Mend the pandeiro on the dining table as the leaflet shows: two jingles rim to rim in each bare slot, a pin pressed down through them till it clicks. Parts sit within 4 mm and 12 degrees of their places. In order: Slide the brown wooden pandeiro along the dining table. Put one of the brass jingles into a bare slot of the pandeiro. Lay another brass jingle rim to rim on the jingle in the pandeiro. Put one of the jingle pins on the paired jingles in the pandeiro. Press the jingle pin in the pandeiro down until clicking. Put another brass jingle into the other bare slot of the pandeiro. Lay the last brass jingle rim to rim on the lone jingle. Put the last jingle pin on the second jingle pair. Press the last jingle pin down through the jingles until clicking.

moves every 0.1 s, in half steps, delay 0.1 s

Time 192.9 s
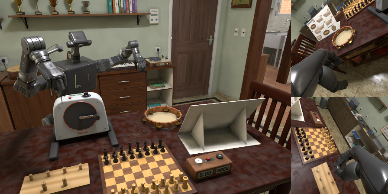C523 R410578447500600500580500439001t514539624i525555626m506555625r490543556l478542551e349585493 L490611653501600500453500588052t515486624i521420626m504420625r487419622l472417609e447602734

B518568469
B519569469
B519570468
B519570468
B519572467
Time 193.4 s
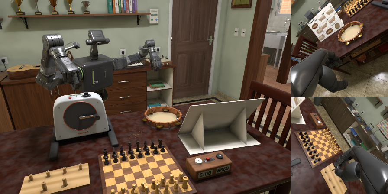C523 R420578465500600500572500431001t514539624i525555626m506555625r490543556l478542551e363585517 L522611661500600500464500593052t515486624i521420626m504420625r487419622l472417609e488602746

B519571468
B519570468
B519569469
B518567469
B517563471
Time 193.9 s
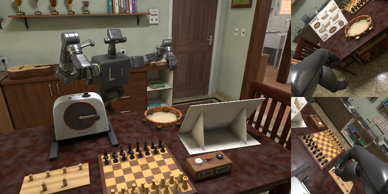C523 R431578483500600500563500423001t514539624i525555626m506555625r490543556l478542551e381585541 L556611665500600500475500597052t515486624i521420626m504420625r487419622l472417609e532602753

B517561472
B515556475
B514553476
B513549478
B511543481
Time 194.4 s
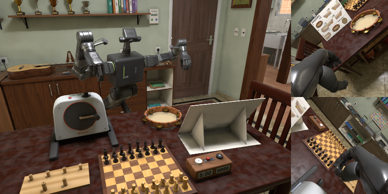C523 R443578496500600500556500417001t514539624i525555626m506555625r490543556l478542551e399585559 L584611665500600500484500599052t515486624i521420626m504420625r487419622l472417609e570602755

B509538483
B508531485
B507526488
B505520491
B503513494
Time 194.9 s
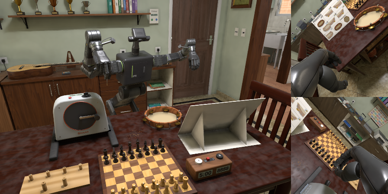C523 R449578503500600500551500414001t514539624i525555626m506555625r490543556l478542551e410585569 L600611664500600500490500599052t515486624i521420626m504420625r487419622l472417609e593602755

B502507497
hold
hold
hold
hold
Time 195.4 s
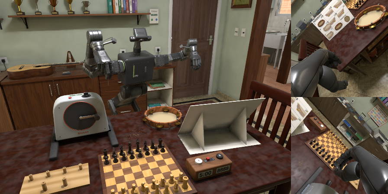C523 R450578504500600500550500413001t514539624i525555626m506555625r490543556l478542551e412585571 L602611663500600500491500600052t515486624i521420626m504420625r487419622l472417609e598602754

hold
R517508508500496500500
R534520513500492500500
R556534519500486500500
R576544523500482500500
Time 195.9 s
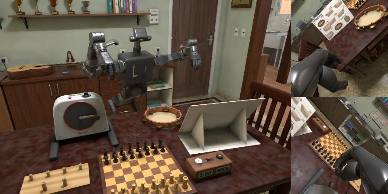C523 R455581505500600500553500416001t514539624i525555626m506555625r490543556l478542551e413587571 L603611663500600500491500600052t515486624i521420626m504420625r487419622l472417609e597602754

R589552528500478500500
R595556532500476500500
R595556532500476500500
R595556532501476497500
R595556532501476497500e529528491
